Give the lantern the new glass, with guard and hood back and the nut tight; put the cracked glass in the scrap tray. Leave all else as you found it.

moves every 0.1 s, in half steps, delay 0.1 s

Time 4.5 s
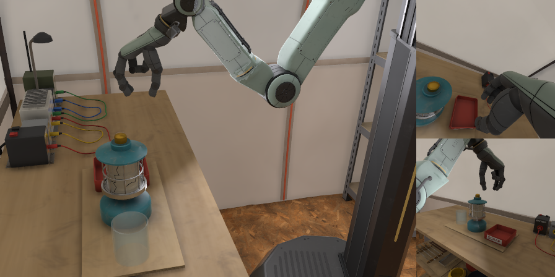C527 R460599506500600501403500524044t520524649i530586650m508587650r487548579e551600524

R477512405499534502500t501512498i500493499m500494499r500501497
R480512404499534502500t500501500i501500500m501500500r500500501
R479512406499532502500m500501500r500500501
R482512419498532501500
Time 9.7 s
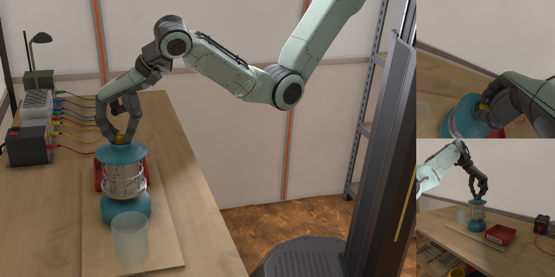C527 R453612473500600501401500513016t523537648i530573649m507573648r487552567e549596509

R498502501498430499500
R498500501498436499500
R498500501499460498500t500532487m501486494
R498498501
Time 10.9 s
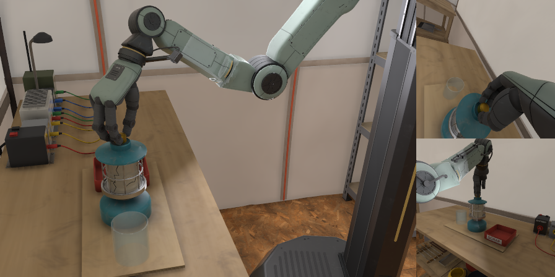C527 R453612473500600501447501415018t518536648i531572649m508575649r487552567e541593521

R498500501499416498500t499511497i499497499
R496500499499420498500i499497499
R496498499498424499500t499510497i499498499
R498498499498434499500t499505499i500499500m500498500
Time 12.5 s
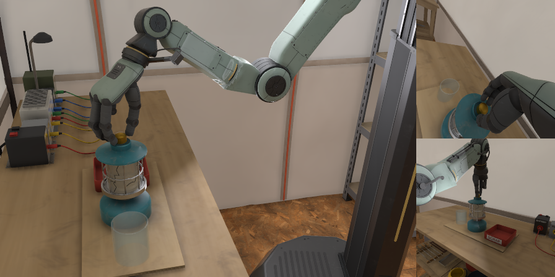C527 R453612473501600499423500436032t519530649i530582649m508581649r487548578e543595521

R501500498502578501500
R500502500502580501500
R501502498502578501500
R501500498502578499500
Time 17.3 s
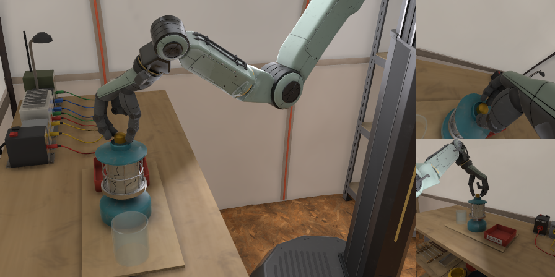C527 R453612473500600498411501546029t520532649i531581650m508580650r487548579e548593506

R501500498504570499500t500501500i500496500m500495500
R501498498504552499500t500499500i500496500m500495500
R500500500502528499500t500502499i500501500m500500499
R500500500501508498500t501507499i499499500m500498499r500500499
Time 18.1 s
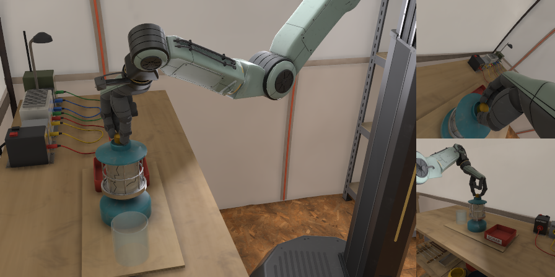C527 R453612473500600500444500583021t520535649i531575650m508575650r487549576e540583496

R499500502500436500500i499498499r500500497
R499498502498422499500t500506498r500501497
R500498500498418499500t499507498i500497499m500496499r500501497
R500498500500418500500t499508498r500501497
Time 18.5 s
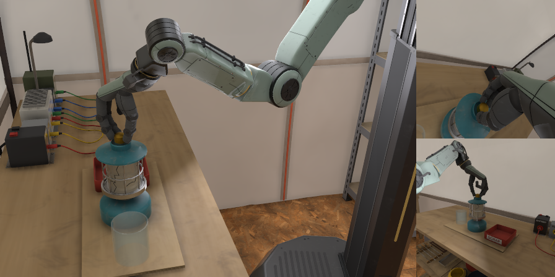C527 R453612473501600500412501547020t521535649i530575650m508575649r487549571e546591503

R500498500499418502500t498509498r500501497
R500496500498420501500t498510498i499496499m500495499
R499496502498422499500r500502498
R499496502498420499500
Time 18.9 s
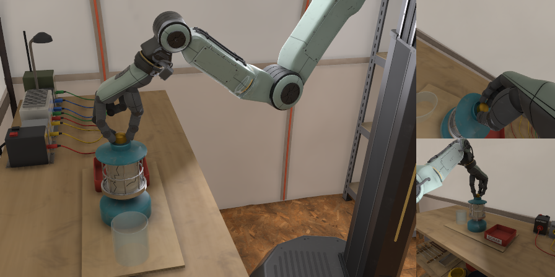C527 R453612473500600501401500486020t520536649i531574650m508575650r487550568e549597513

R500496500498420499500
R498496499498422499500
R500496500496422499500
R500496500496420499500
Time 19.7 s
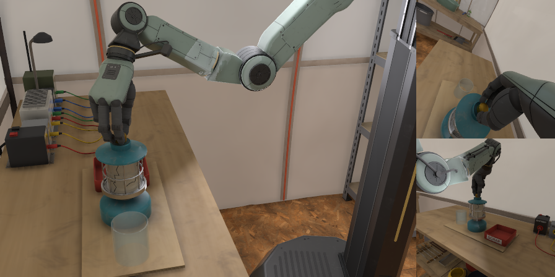C527 R453612473500600500480500402020t520535649i531574650m508575650r487552567e533588522

R500496500499424498500t499508498i500497499m500496498
R500496500501436498500t499503499i500499499m500499499
R500496500501454498500t500499500i500501500m500501500
R500496500501498498500
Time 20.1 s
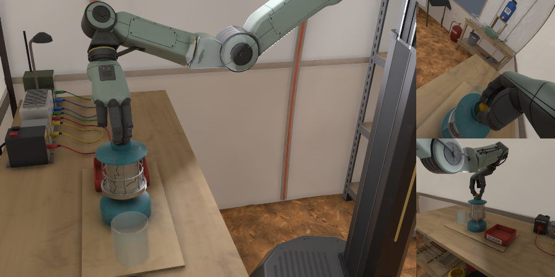C527 R453612473500600500532500405021t520535649i531575649m508575650r487552567e521574520

R500496500500544500500t500499500i500501500m500501500
R502498501500566500500m500501500
R502500501500574500500t500498500i500502500m500503500
R500502500500578500500t500495500i499506500m500506500r500499503
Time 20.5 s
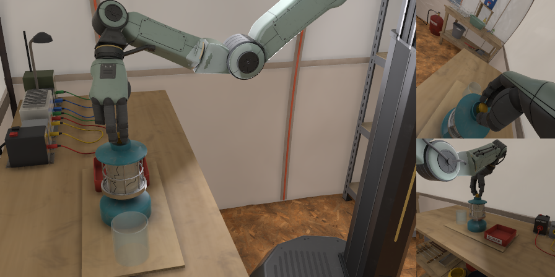C527 R453611473500600500499500400024t520533649i531576650m508577650r487552567e525580521

R500502500500580500500t500497500m500505500r500498506
R502502501500580500500i500503500r500499506
R502502499500578500500r500499507
R501502498500578500500r500499506
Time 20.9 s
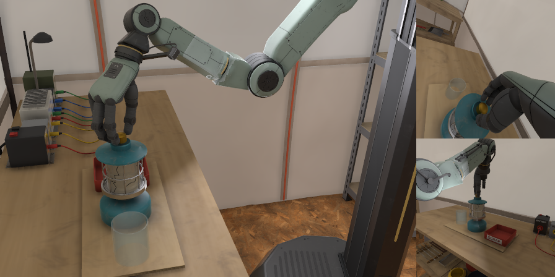C527 R453611473501600500441500419033t520530649i530582650m508582650r487550573e539592522

R501502498502578501500r500498505
R501504498502580501500
R501502498502578501500
R500502500502578499500
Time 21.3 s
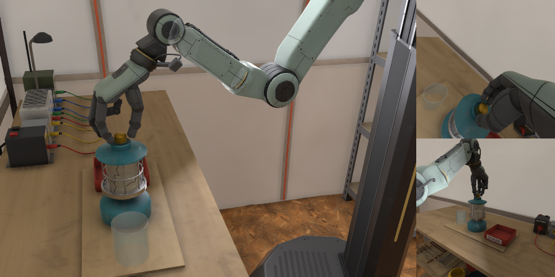C527 R453612473500600499405500468033t520530649i531582650m508582650r487548579e548597518

R500502500502578499500
R501502498502578501500
R501502498502580499500t500503500m500497500
R501500498502582499500t500506500i500496501m500494500
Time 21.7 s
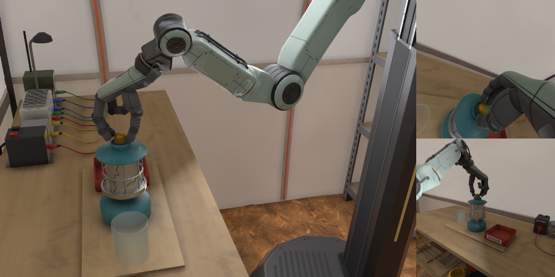C527 R453612473500600498404500528033t520530649i531582650m508582650r487548579e549596510

R501500498504584499500t500506500i500492501
R501500498503574497500t500501500i500495500m500494500
R501500498502556499500i500494499m500495499
R500500500502514499500t500505499i500497499m500499499
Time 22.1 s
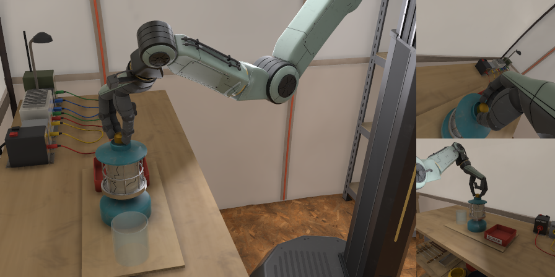C527 R453612473500600499435501576023t519533649i531576650m508575650r487548579e543587499

R502500501501458498500t501509498i499496499m499498499r500501498
R502498501501426498500t501513497i499495499m499497498r500500496
R501498502500418500500m500496498
R499498502500418500500t499511497i499494498m500495498r500500497
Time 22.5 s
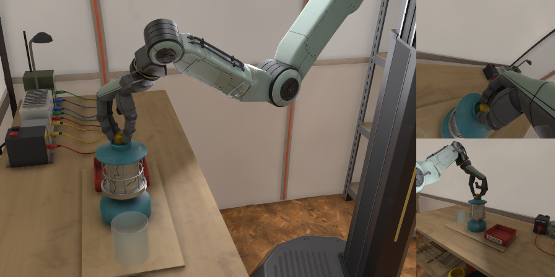C527 R453612473501600500414501551019t521536649i531574650m508575650r487548576e545590502

R499496502500418500500r500500497
R499496502498418501500r500500497
R499494502498420501500r500501497
R499494502498420499500t498510497r500501497
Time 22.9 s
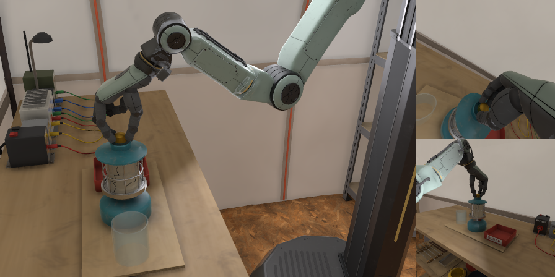C527 R453612473500600500400500491019t521536649i531574650m508574649r487548573e549597512

R499494502498420499500
R498494501498420501500r500501497
R498494501498420499500
R499494502498420499500
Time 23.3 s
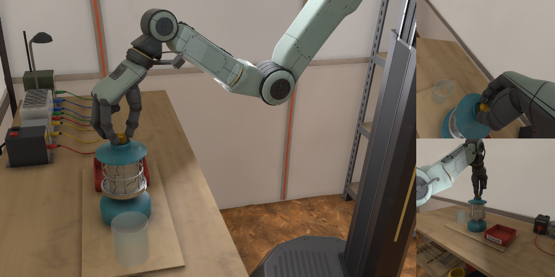C527 R453612473500600501424500436019t520536649i531574650m508574650r487550569e546596519

R498494501498420499500r500502499
R498494501498418499500
R498494501498418499500
R498494499498420499500
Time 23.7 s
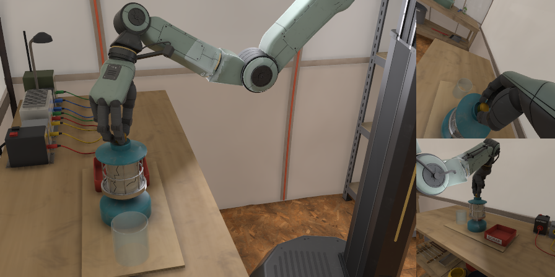C527 R453612473500600500475500403019t520536649i531574650m508574650r487552568e535589522

R498494499500422500500t498510498m500496499
R498494499500432500500t499505499i500498499m500498499
R498494499498444499500t500499500i500501500m500500499
R498494499501482498500m500501500
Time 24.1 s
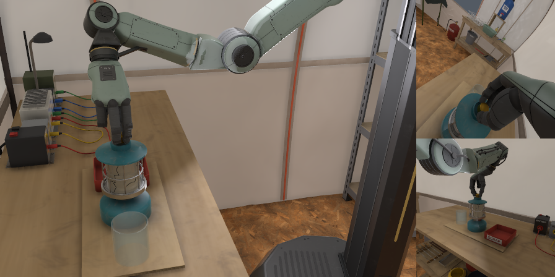C527 R453612473500600500529500404019t520536649i531574650m508574650r487552568e522575520

R498494499501532498500t499499500m500501500
R502496501500560500500i500501500m500501500
R502498501500570500500t500499500m500502500
R500502500500578500500t500496500i500505500m500505500r500499501
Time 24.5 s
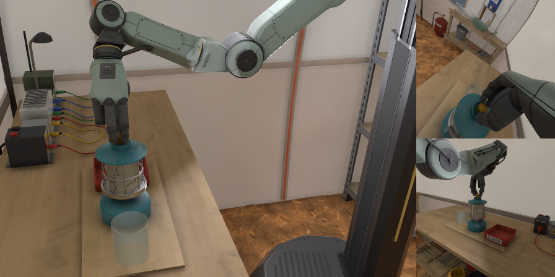C527 R453611473500600500504500400024t520533649i531576650m508576650r487552568e524578521

R500502500500582500500i499506500m500505500r500498505
R502502501500580500500t500498500i500504500r500497508
R502502499500578500500r500497508
R502502499502578501500r500499506
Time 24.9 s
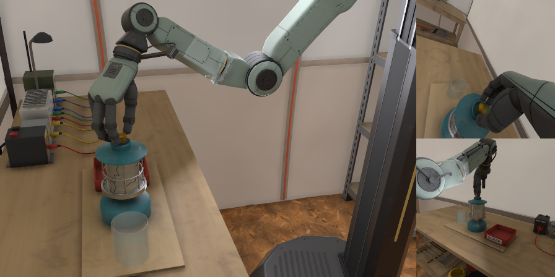C527 R453611473501600500445500417032t520530649i531581650m508581650r487549574e538591522

R500502500502578501500r500500504
R501502498502578501500
R501502498502578501500
R500504500502580501500
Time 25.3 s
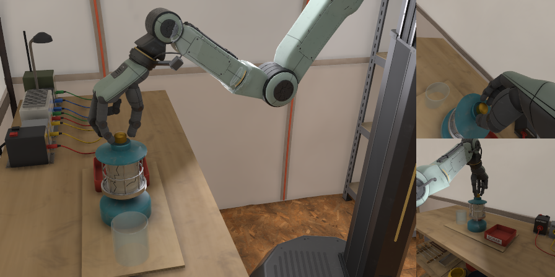C527 R453611473500600499407500463032t520530649i531581650m508582650r487549579e547597518

R500502500502580501500
R501502498502578499500
R499502496502578499500t500502500i500499500
R499502498502580499500t500505500i500495500m500496500
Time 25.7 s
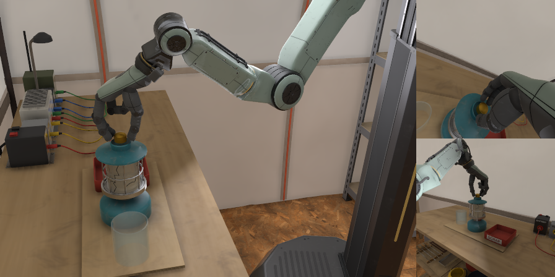C527 R453612473500600499403500523032t520530649i531581650m508582650r487549579e549596510

R501500498502584499500t500506500i500495500m500493500
R502500499502578499500t500506500i500494500m500495500
R501500498502562499500t500500499i500494500m500495500
R500500500502544499500t501503499i499499500m501500500
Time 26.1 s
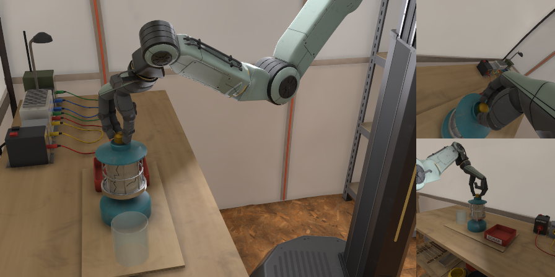C527 R453612473499600499433500574022t519534649i531575650m508576650r487549579e544588500

Rt501507498i499499499m500498499r500500499
R500498500501504498500t501512497i499498498m500497498r500500496
Rm499496498
Ri500497499r500500496
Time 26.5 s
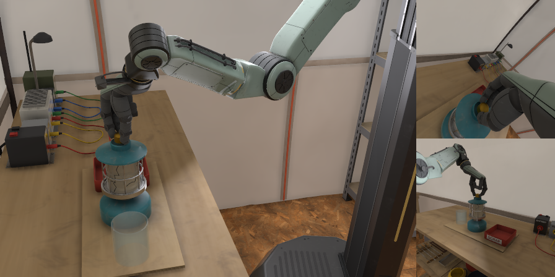C527 R453612473500600500444500583020t519536648i530574649m508576650r487549577e540583497

R499498502501488498500m500495498r500500497
R499498502500454500500r500500497
R499498502500428500500t501510498r500501497
R501498502500420500500
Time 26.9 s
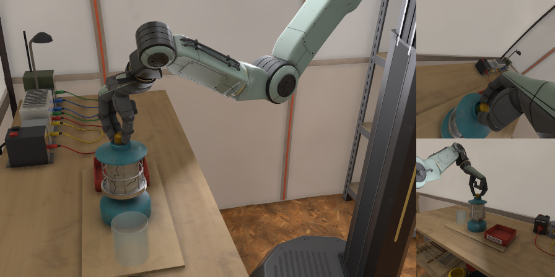C527 R453612473500600500426500567019t519536648i531574649m508575649r487549573e543587499

R500498500500416500500r500501497
R499496502498416501500
R499496502498420501500r500501497
R500496500498420501500
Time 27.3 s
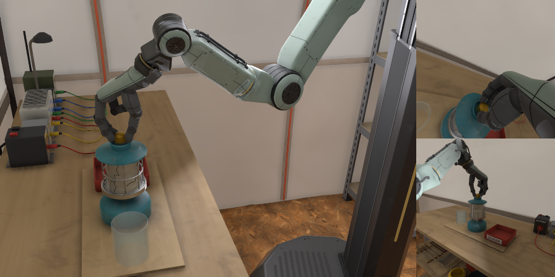C527 R453612473501600500401501511019t520536649i531575649m508575649r487550569e549595509

R498496499498420499500
R498496499498420499500t498509497r500501499
R498494499498420501500
R498494499498420501500
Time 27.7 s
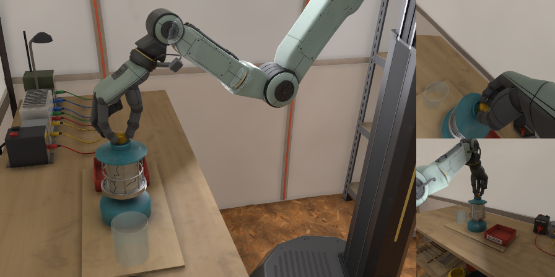C527 R453612473501600501412501452019t520536648i531575649m508575649r487551567e547597517

R500494500498420499500
R498494499498420499500
R498494499498418499500
R500494500498418499500
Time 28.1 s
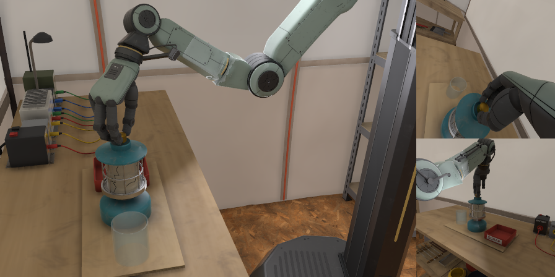C527 R453612473500600501456501410020t520536648i531574649m508575649r487552567e539592522

R498494499498420499500
R498494499499422498500
R500494500499428498500t499506499i500498500m500497499
R501494498498440499500t500501500i500499500m500499500
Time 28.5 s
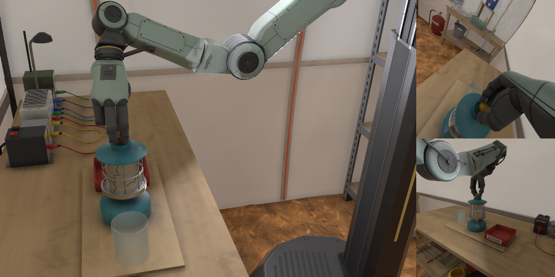C527 R453612473500600500515500401020t520536648i531575650m508575649r487552567e525580521

R501494498500468500500t500499500i500501500m500501500
R500494500500516500500
R502496501500554500500t499500500i500501500m500501500
R502500501501570498500t500500499i500501500m500502500
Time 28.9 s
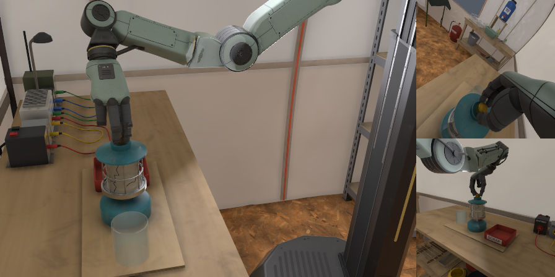C527 R453611473500600500522500402023t520534649i531576650m508576650r487552567e521574520

R502502501500576500500t500497500i500503500m500504500
R501502498500580500500
R501502498500580500500t500498500i500503500r500499502
R502502501500580500500m500501500r500498506
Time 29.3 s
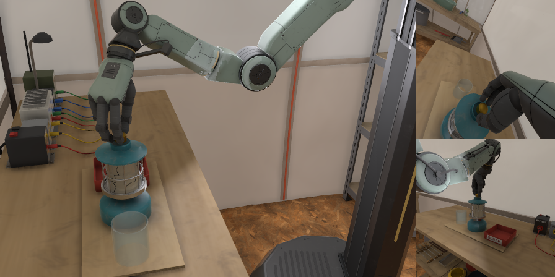C527 R453611473501600500463500407029t519532648i531579650m508580650r487552567e533588522

R502502501500578500500t500499500i499502500m500501500r500497509
R500502500502578501500r500498508
R501502498502578501500m500501500r500499506
R501502498502578501500
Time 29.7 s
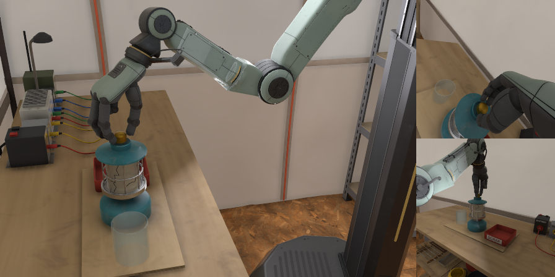C527 R453611473501600500416500446031t519531648i531581650m508581650r487548577e545596520

R501502498502580501500r500500502
R501502498502578501500
R501502498502578501500
R499502498502578499500
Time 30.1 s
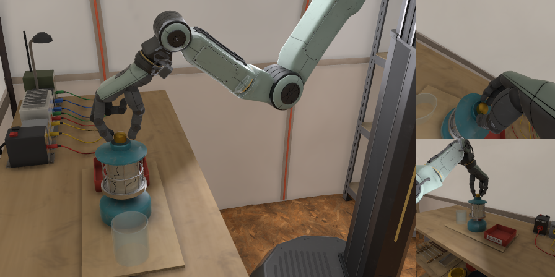C527 R453611473500600499400500503032t519531648i530581650m508582650r487548579e549597513

R501502498502580499500t500502500i500497500m500497500
R501500498502584499500t500506500i500495500m500494500
R501500498502582499500t500509500i500495500m500495500
R500500500502568499500t500504500i500495500m500495500
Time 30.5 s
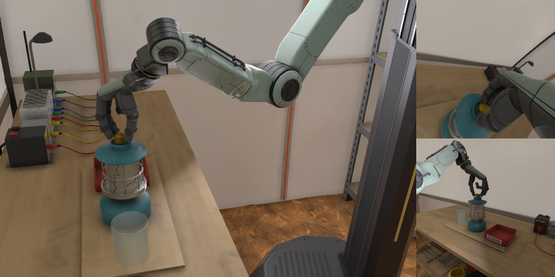C527 R453612473499600498421501562025t519534649i530578650m508577650r487548579e546591503

R500500500503544497500t501498500i500495500m500495500
R500500500503492497500t502503499i500499499m500499499
R500500500502440499500t502508498i500499499m500499499r500500498
R502498501500420500500t501513497i499498499m500498499r500500496
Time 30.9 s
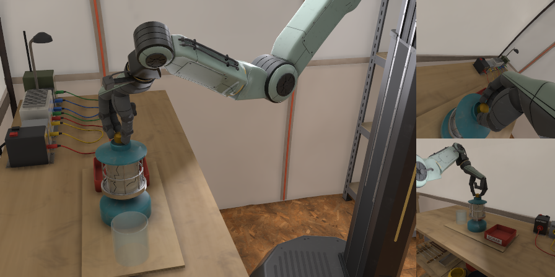C527 R453612473500600500429500571021t520534649i531575650m508575649r487548579e542586498

R502498501500418500500m500497499
R499498502500418500500t499510498i499496499r500500496
R498496501498418499500m500496498r500500497
R499496502498420499500r500500497
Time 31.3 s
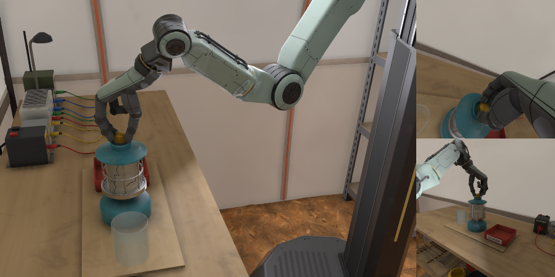C527 R453612473500600501401500516019t520537649i530575650m508575650r487548574e549595508

R499496502498420499500r500501497
R498496499498420499500
R498494499498420499500t498509497i500496499r500501497
R498494501498420499500
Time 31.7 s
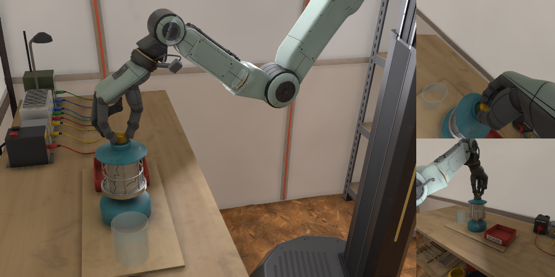C527 R453612473501600501410501456019t520537649i530575650m508575649r487549571e548597517

R498494499498420499500r500501498
R498494499498420499500
R498494499498418499500r500502499
R498494499498418499500
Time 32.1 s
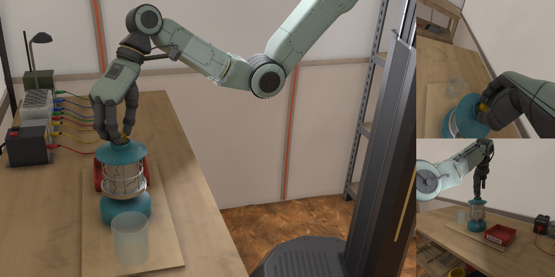C527 R453612473500600501452501412019t519536648i531575650m508575649r487550568e539592521

R498494499498420499500
R498494499499420498500
R498494499499424498500t499507498i499498499m500497499
R500494500498436499500t500502500i500499500m500499500
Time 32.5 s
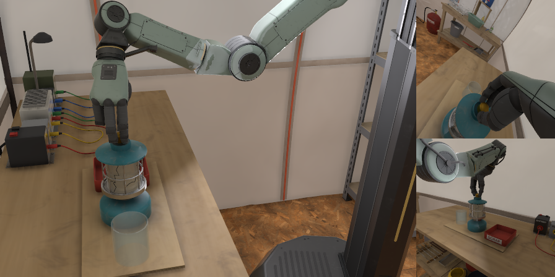C527 R453612473500600500511500401019t519536648i531575650m508575649r487552568e526581521

R501494498500456500500t500499500i500501500m500501500
R501494498501502498500
R500496500501546498500t499500500i500501500m500501500
R502498501500566500500t500500499i500501500m500502500
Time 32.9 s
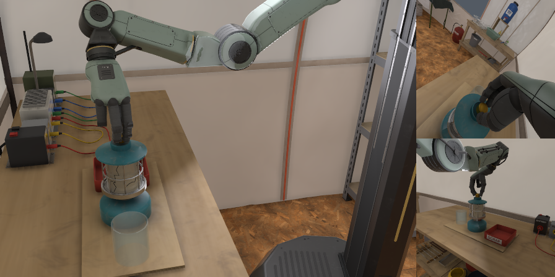C527 R453611473500600500525500403023t519534649i531576650m508576649r487552568e520573520

R502500501500574500500t500498500i500503500m500503500
R502502501500580500500t500496500i500504500m500504500
R500502500500580500500t500497500r500500501
R501502498500580500500i500502500m500502500r500498505
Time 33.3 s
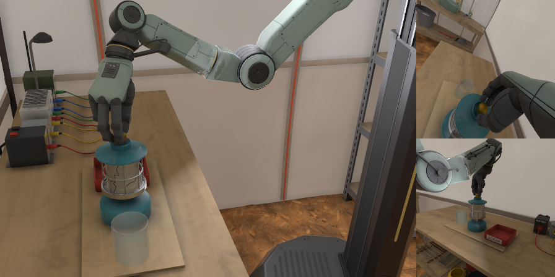C527 R453611473500600500467500406029t519531649i531580650m508580650r487552568e532587522

R502502499500578500500r500497508
R500502500502578501500i500501500m500501500r500497508
R500502500502578501500r500499506
R501502498502578501500
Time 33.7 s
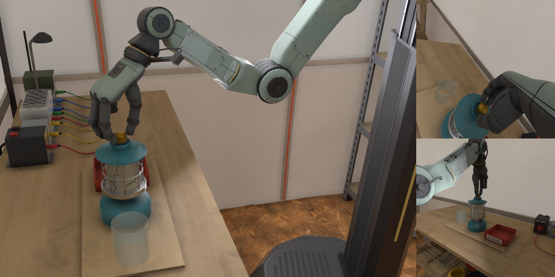C527 R453611473501600500419500442032t519531648i531581650m508581650r487548577e544595520

R501502498502578501500r500500502
R501502498502578501500
R501502498502578501500
R501502498502580499500
